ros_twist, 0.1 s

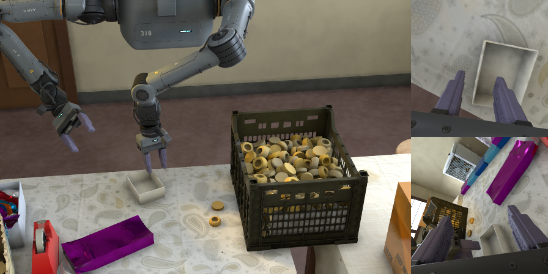R 365 -298 207, 83 47 -28, 12 -66 -74, 80. L 381 -68 89, 13 6 -99, 37 -93 -1, 43. Camera 1982 -47 1284, -82 7 -56, 10 100 -1

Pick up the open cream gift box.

right_twist: {linear: {x: 0.000, y: 0.000, z: 0.000}, angular: {x: 0.00, y: 0.00, z: 0.00}}
right_gripper: {position: 0.080}
left_twist: {linear: {x: 0.015, y: 0.009, z: -0.146}, angular: {x: -0.02, y: -0.01, z: -0.04}}
left_gripper: {position: 0.039}
